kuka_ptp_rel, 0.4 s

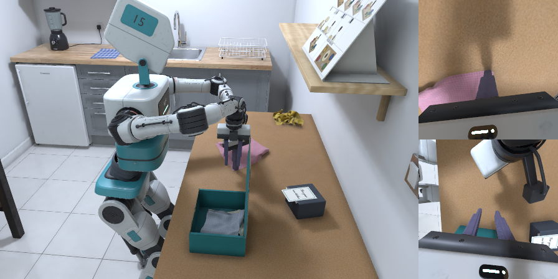R joints 113 26 -108 100 109 -80 -21, 440 -91 933, 0 -1 -100, 100 0 0, 39. L joints 87 21 -97 93 86 -82 22, 454 58 814, 0 0 -100, -77 -64 0, 0. Torso joints 311. Base. Camera 457 -1297 1673, -8 88 -47, 100 10 0

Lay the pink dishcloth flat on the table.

R: PTP_REL {A1 -0.90, A2 -1.37, A3 0.00, A4 -0.80, A5 -0.32, A6 0.69, A7 -0.41}
L: PTP_REL {A1 1.58, A2 0.37, A3 -0.09, A4 0.64, A5 1.46, A6 -0.44, A7 0.06}
L: GRIP(15.0)
SET_torso({t1 1.7})
